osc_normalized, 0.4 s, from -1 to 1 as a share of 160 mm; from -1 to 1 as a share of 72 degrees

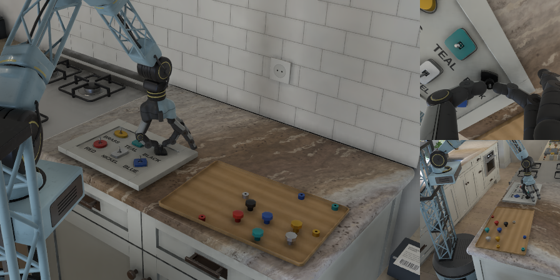R 759 -78 958, 2 -5 -100, 50 -86 5, 11, tips 0 -19 158, 30 105 171, 0 16 160, -30 105 171. Camera -863 -718 1913, 85 25 -47, 29 -96 2

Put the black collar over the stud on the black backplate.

[0.002, -0.001, -0.032, 0.000, 0.000, 0.000, 1.00, 0.000, 0.000, 0.000, 0.000, 0.000, 0.000, 0.000, 0.000, 0.000, 0.000, 0.000, 0.000]
